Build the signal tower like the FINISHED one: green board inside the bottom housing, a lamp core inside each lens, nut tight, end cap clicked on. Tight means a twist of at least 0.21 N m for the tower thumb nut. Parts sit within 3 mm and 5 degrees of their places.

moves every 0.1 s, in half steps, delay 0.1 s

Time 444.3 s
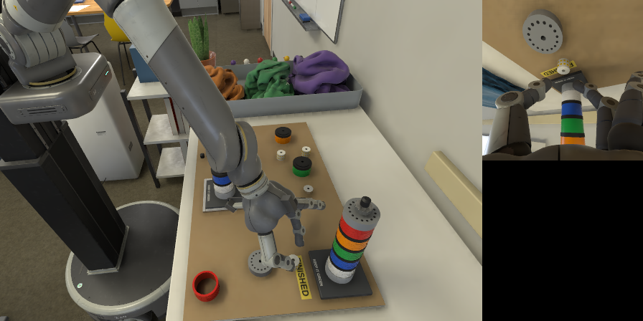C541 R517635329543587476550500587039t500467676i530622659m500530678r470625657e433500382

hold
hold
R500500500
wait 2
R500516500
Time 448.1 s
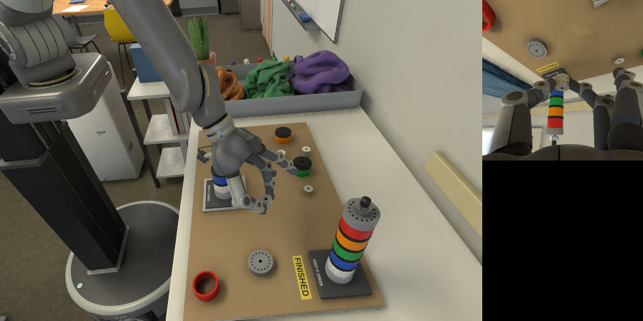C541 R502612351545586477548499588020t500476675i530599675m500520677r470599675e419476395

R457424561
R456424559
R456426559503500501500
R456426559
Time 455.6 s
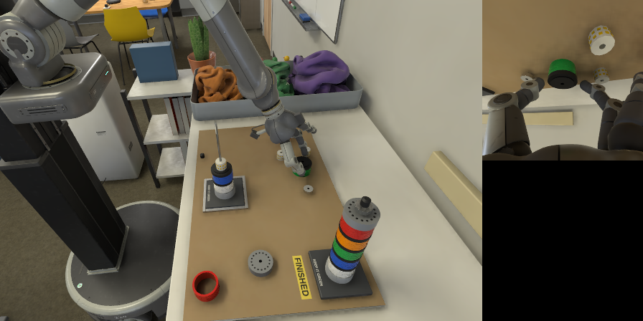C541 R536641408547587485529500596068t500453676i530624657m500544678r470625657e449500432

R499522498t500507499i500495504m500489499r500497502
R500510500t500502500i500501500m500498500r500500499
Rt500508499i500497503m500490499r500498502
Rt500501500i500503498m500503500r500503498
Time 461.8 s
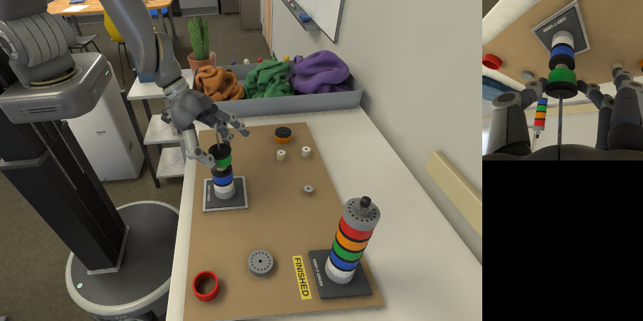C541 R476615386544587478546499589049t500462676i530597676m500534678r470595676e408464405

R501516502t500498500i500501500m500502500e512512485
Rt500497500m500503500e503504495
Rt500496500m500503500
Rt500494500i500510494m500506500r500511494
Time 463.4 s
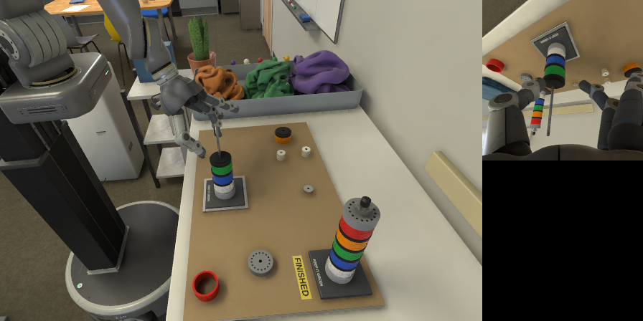C541 R469607396543588480543500590064t500455676i530622659m500542678r470625657e397456417

R508490518
R509490516501498502500
R509488516501498504500t500501500m500499500
R514494516t500509500m500491500
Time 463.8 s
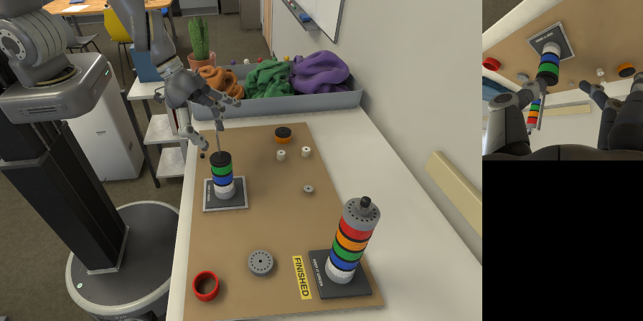C541 R471604400541589481542500591064t500455676i530625657m500542678r470625657e396456424

R521500518501498502500t500512500m500488500
R521506514501498504500t500508500m500493500
R520508510i500499501m500494499r500499501
R523504513501498502500t500503500i500500499m500497500r500500499e523512543
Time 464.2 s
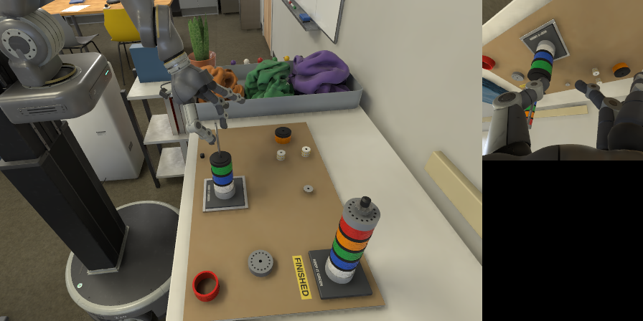C541 R475604403539590483541500591046t500464676i530625657m500533678r470625657e401457435

R521506512501498502500t500504499i500499501m500494499r500499500e523514543
R521506512501498502500t500509498i500494505m500487497r500497503e521514537
R521506512501498502500t500502500i500501500m500497500r500503498e521514531
R540514520501496504500m500503501e538526544
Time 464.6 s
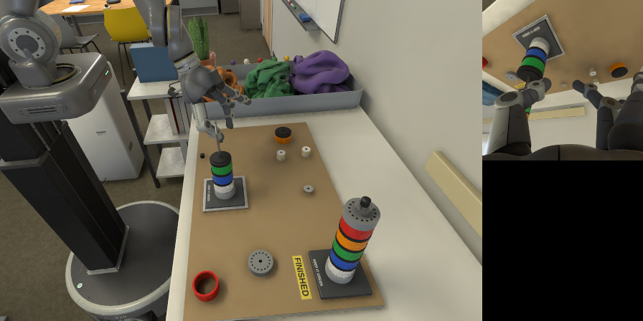C541 R479605406538591484540500592037t500467675i530623658m500527677r470620661e405460442

R569526530503494508500r500504496e563548561
R587536532503494509500e572562565
R589540532503494508500e571568554
R586538530502496506500r500504496
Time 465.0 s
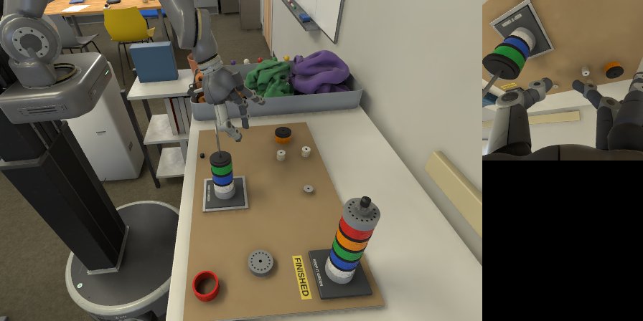C541 R495612412533594487536500593038t500468676i530624657m500530678r470621660e421474458

R587538528501496504500r500503497
R587540528503496503500
R587540526503496503500e555572520
R588538523503496503500r500503497e552576516
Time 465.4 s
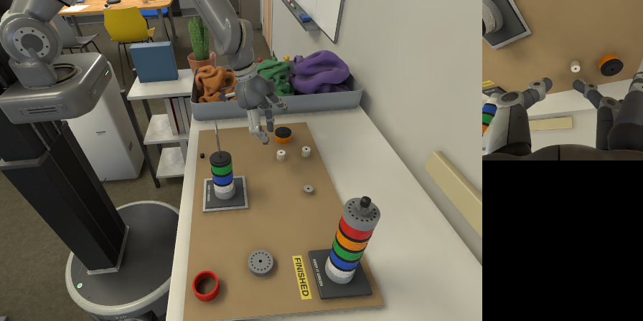C541 R514621419529595489533501594039t500468676i530624657m500530678r470620661e434490465

R589540525503496503500e551578508
R586540524503496503500r500503497
R585538522503496501500r500503497
R571532516501496502500r500503497
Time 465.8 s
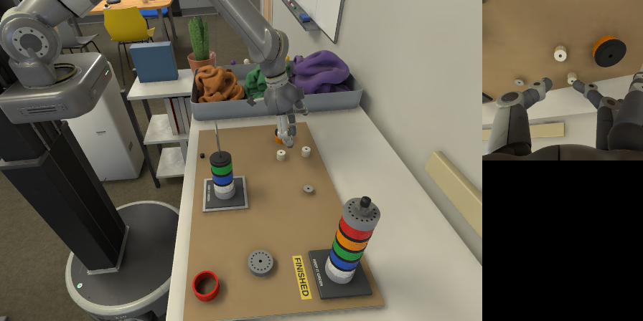C541 R533630425525596491531500595039t500468676i530624657m500530678r470619662e445508467

R551522513r500503497
R527510506r500503497
R509502501
Rr500505496
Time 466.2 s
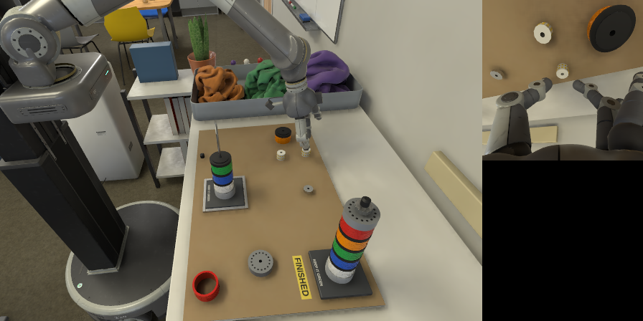C541 R543635427524597492529501596039t500468676i530624657m500530678r470616664e448516465

R500500500502500499500
hold
Rr500505496
Rr500505496
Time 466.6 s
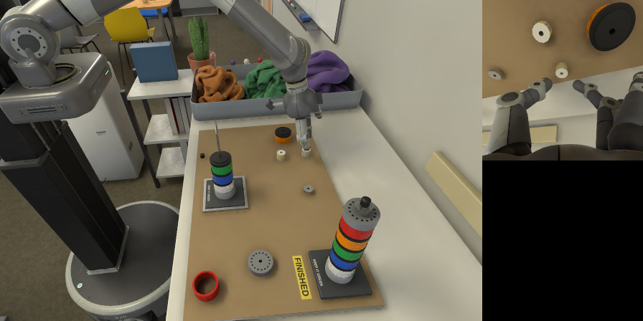C541 R543635427524597492529500596039t500468676i530624657m500530678r470620661e448515465

R500500500
hold
R500510500
R499526498
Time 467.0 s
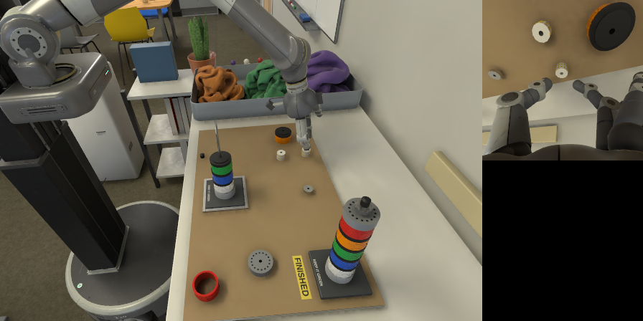C541 R543635427525597493529500596039t500468676i530624657m500530678r470624657e449516465

R499534498e507524502
R499534498t500501500m500499500
R500528500m500498500
R499524498m500500501
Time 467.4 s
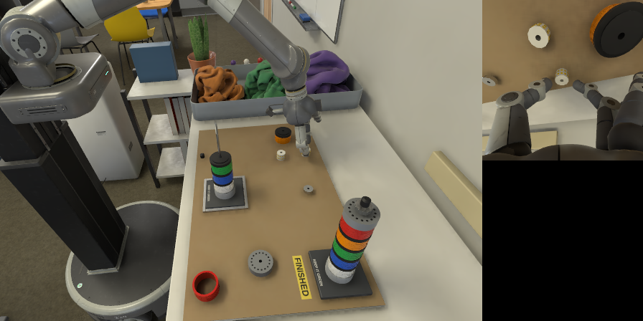C541 R543642427524597492529500596038t500468676i530624657m500530678r470625657e450521465

R499516498t500502500m500497500
Rt500507498i500497503m500489497r500496504
Rt500500501i500500499m500499500r500500499
Rt500505499i500499501m500493498r500498502
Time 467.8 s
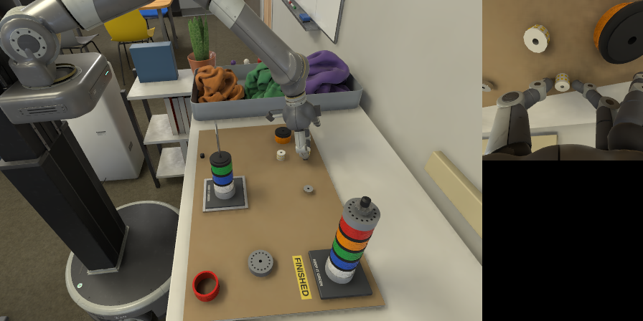C541 R543645427525597492529500596029t500471675i530623658m500524677r470623658e451522464

Rt500502501i500502498m500499502r500502498
Rt500504500m500497501
Rt500504500m500498501
Rt500504500m500496500
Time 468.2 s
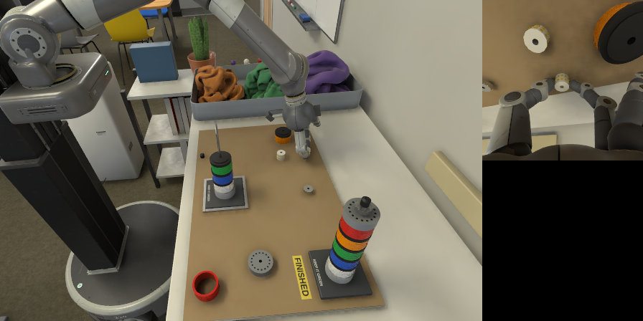C541 R543645427525597492529500596026t500473675i530623658m500522678r470623658e451522464

Rt500503499i500502498m500494498r500502498
Rt500507498i500499501m500486495r500499500
Rt500512496i500495504m500480492r500496504
Ri500492506r500493505
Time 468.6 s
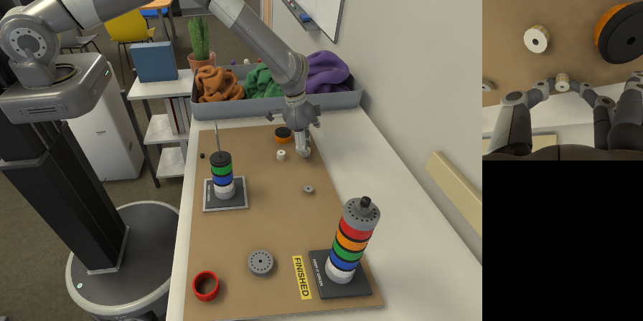C541 R543645427525597492529500596023t500475676i530621660m500521678r470620661e451522464

Rt500513495i500491507m500480492r500493505
Ri500492506r500492505
Ri500492505r500492505
Rt500512496i500496503r500492505
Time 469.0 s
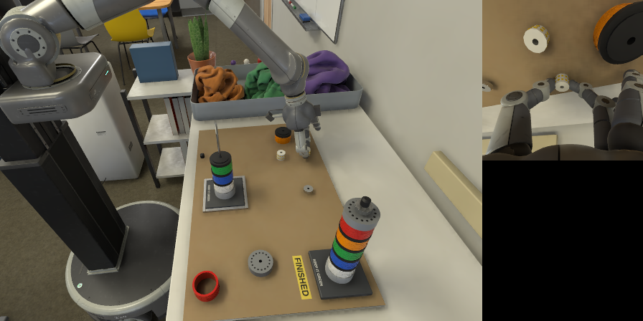C541 R543645427525597492529500596021t500476675i530612667m500520678r470611667e451522464

Ri500498501r500492505
R500486500i500496502r500492504
R498468501i500499500
R484450491
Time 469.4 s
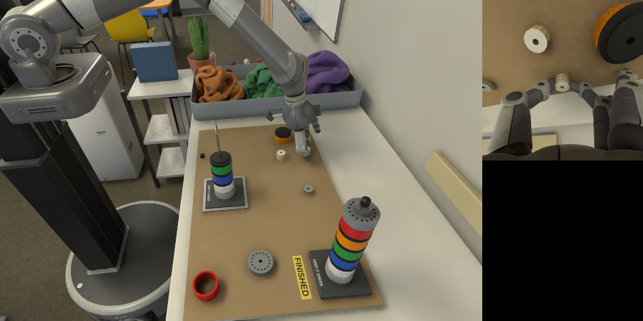C541 R543643427525597493529500596021t500476675i530603674m500520678r470600674e450519464

R465438476r500496502
R450432464e471426495
R441432461502502499500e466424494
R437432462
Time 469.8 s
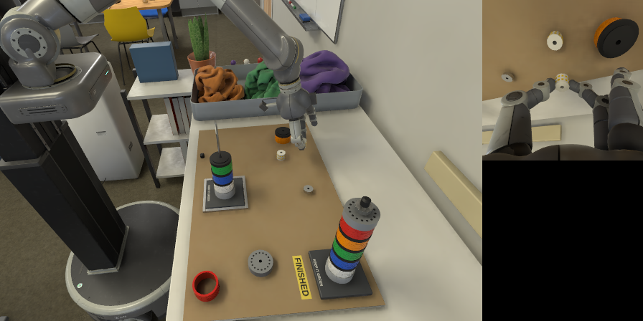C541 R536631422525596493529500596021t500476675i530601674m500520678r470597676e446508464

R434434461501502502500
R432436461501502502500
R434436461503502501500
R434434461e452438482
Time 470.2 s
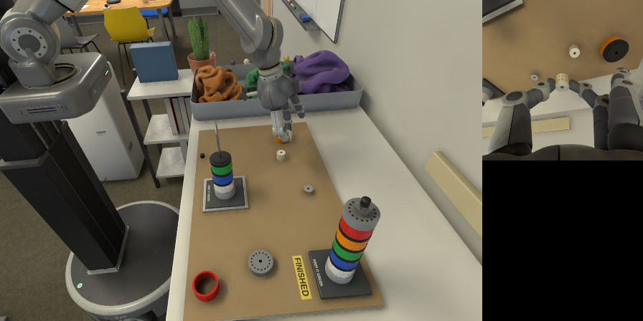C541 R520614413526596494530498595021t500476675i530601674m500520678r470595676e434486458

R436434458501502502500
R436434460
R436432460
R434432459501502502500
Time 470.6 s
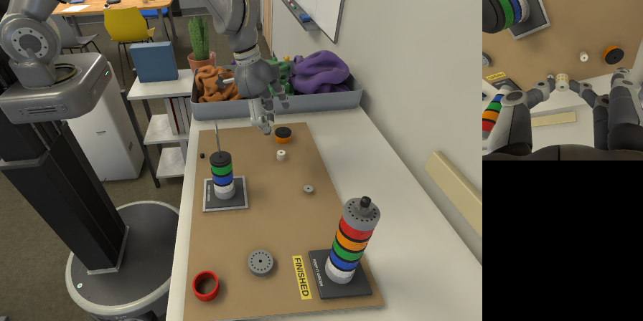C541 R506599404526596494531497595021t500476675i530601674m500520678r470595676e421472454

R434434459e439452482
R436436458e439456482
R434438459501502502500e436458477
R432446455e436462471
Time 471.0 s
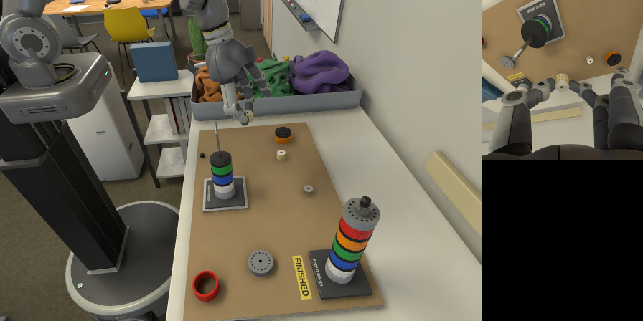C541 R491585395526596494532497595021t500476675i530601674m500520678r470595676e406461448

R432458455501502502500e439468470
R444482464501502502500e458478476
R460506475e484490484
R480512484e500498494
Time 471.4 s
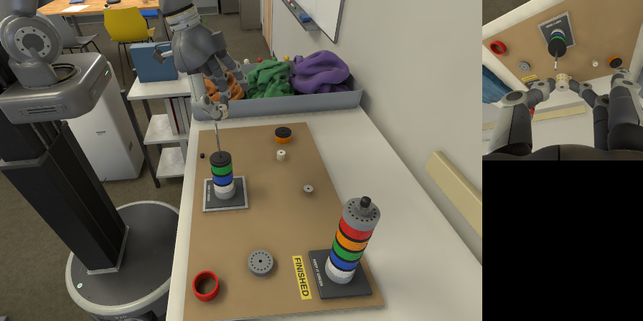C541 R478578387526596495533496594021t500476675i530601674m500520678r470595676e396456442

R494506494e502502499
Re503502501
R500500500
hold
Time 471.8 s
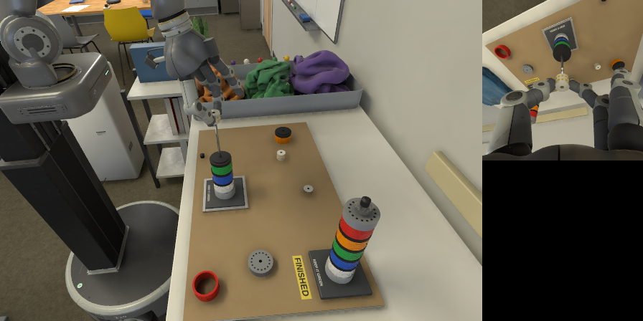C541 R476580386525597495533496594021t500476675i530601674m500520678r470595676e397456442

hold
hold
R500502500504500499500
R500504500506500498500
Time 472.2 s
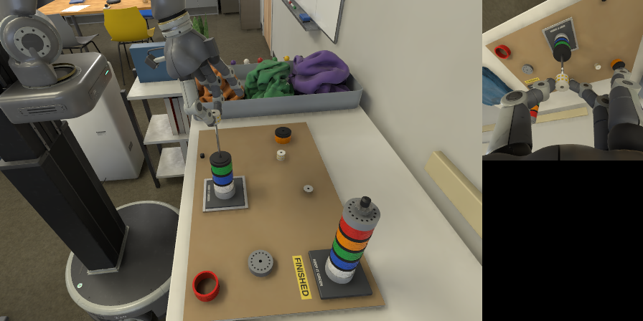C541 R476580386525597495533496594021t500476675i530601674m500520678r470595676e397456441

R499506498
R500508500
R501510502
R500512500
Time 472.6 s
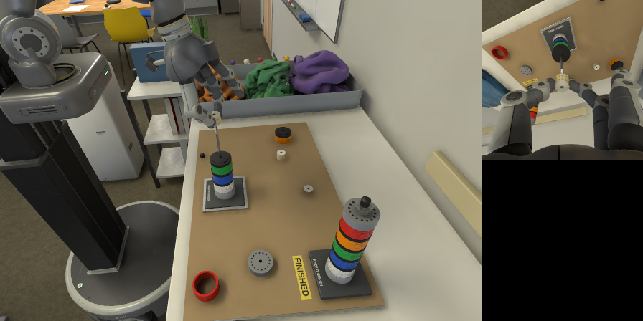C541 R476581386526596497533494594021t500476675i530601674m500520678r470595676e398456441

hold
hold
hold
R500514500
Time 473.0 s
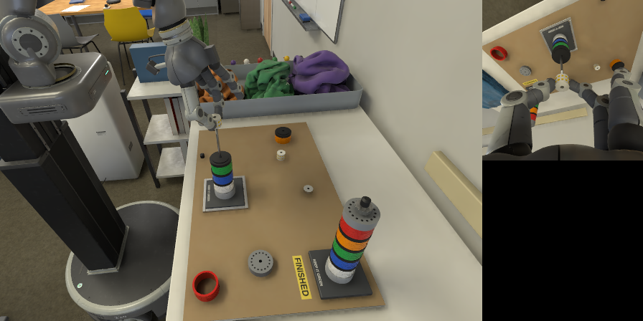C541 R476583386526596497533494594021t500476675i530601674m500520678r470595676e399457441

R499530498
R499538498
R499540498
R500552500496500499500e538520506
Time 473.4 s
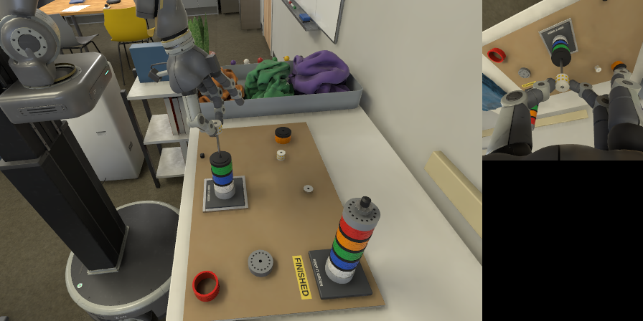C541 R476589386526597497533494594021t500476675i530601674m500520678r470595676e405459440

R501564502492500501500
R501568504494500502500
R501560502t500509497i500505497m500485494r500499500
R500542500t500503499i500502499m500495498r500499500
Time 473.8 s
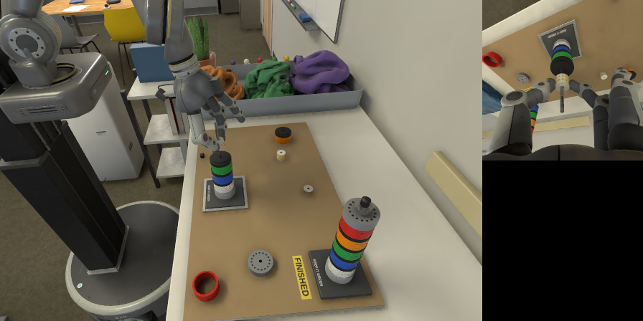C541 R476603386525597494533498594021t500476675i530602674m500520678r470595676e414465440

R500524500t500499500i500500501m500501500r500501500
R500510500t500498500m500502500r500501500
Rt500496500m500503500
Rt500495500m500503500
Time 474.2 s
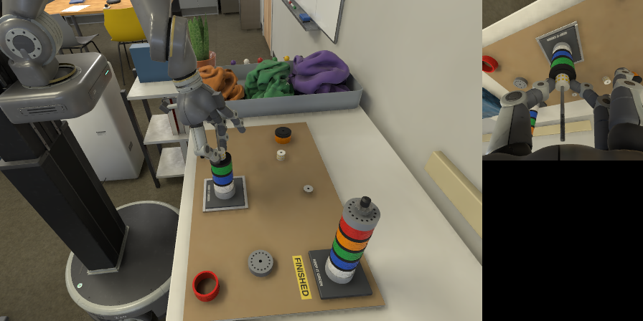C541 R476608386525597494533498594025t500475675i530602674m500522678r470596676e417466438

Rt500494500i500510494m500506500r500514492
Rt500497500i500511493r500517490
R494498502i500517488r500517490
R479490507i500511491r500516489
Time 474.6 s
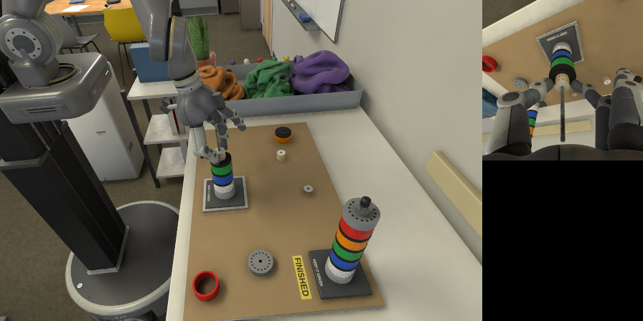C541 R476608386525597494533497594035t500470675i530609670m500528678r470608669e416466438

R464482518t500494500i500507495m500506500r500513490
R461482547500504500500t500486500i500507494m500514500r500510492e453476528
R472490575498508501500t500484500i500508493m500515500
R504502589498510501500
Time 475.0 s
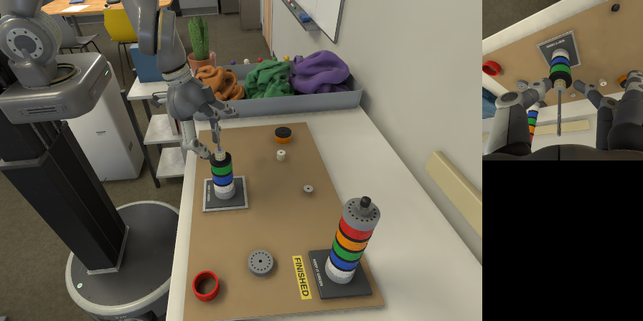C541 R469605393525596493535497594050t500463675i530619662m500536678r470623659e406461444

R536514589499512503500r500501499
R558526580499514503500
R570534572500516500500e545554586
R575536566500514500500
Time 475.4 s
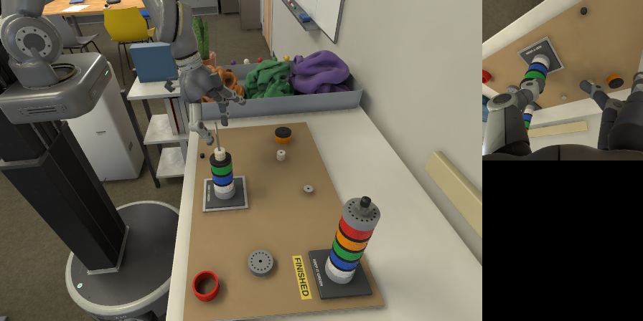C541 R477609412523597489545499590067t500454675i530624657m500544678r470623658e412469461

R575536561500510500500r500502498
R576538559500508500500
R576540559500508500500
R576540559499506498500e537572553
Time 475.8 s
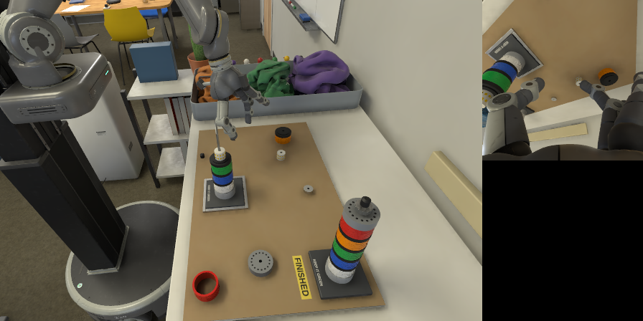C541 R492616424522597487552500586067t500453675i530624657m500544678r470623659e419480473

R576540559501506497500e533574548
R578540556501506497500
R577540554499506498500
R577540554500504500500
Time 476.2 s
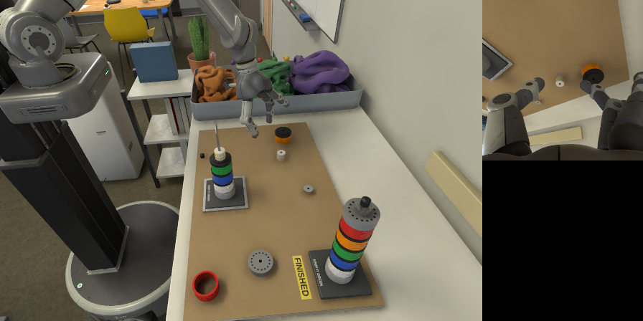C541 R511627438521597485557500582067t500453675i530624657m500544678r470623659e428502487

R572538552502504499500
R555530539501504497500e520558515
R538518525
R519506513
